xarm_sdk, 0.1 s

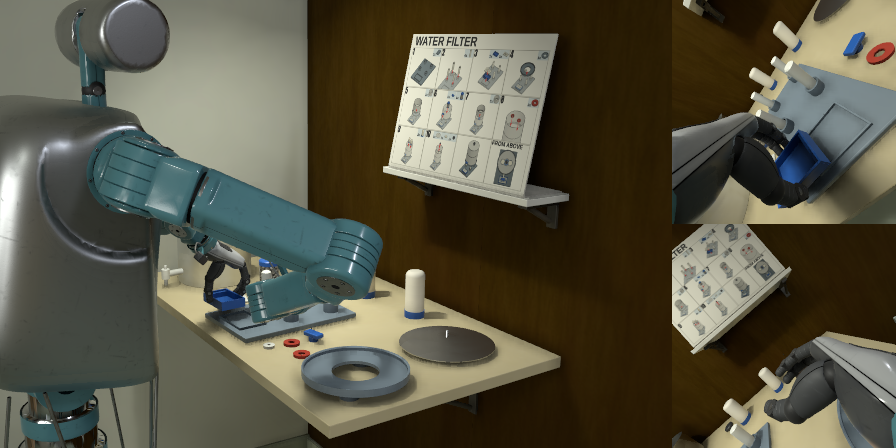R 522 -45 163, 57 81 -14, 81 -58 -4, 36, tips 15 21 124, 23 72 125, 6 72 125. L 426 254 61, -1 24 -97, -100 -5 0, 53, tips 15 -10 124, 24 -78 125, 7 -78 126. Base. Camera -273 -1287 618, 53 82 -23, 84 -54 1
right.set_servo_cartesian([522.1, -44.5, 162.9, -163.1, -81.8, 37.9])
right.set_gripper_position(317)
right.move_thumb(14.9, 21.3, 124.5)
right.move_index(23.5, 72.2, 125.4)
right.move_middle(6.2, 72.0, 125.2)
left.set_servo_cartesian([426.0, 253.8, 61.0, 180.0, 14.0, -87.0])
left.set_gripper_position(474)
left.move_thumb(15.2, -9.9, 124.3)
left.move_index(24.0, -78.4, 125.1)
left.move_middle(6.8, -78.4, 125.6)
base.move(0.0, 0.0, 0.0)

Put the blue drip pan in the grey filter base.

right.set_servo_cartesian([522.0, -44.5, 163.1, -164.0, -81.8, 38.8])
right.set_gripper_position(320)
right.move_thumb(15.3, 21.8, 124.4)
right.move_index(23.4, 72.2, 125.4)
right.move_middle(6.1, 72.1, 125.1)
left.set_servo_cartesian([431.4, 215.9, 61.0, 180.0, 14.0, -87.5])
left.set_gripper_position(346)
left.move_thumb(15.3, -21.2, 123.5)
left.move_index(23.6, -73.0, 124.5)
left.move_middle(6.5, -72.0, 124.5)
base.move(0.0, 0.1, 0.0)
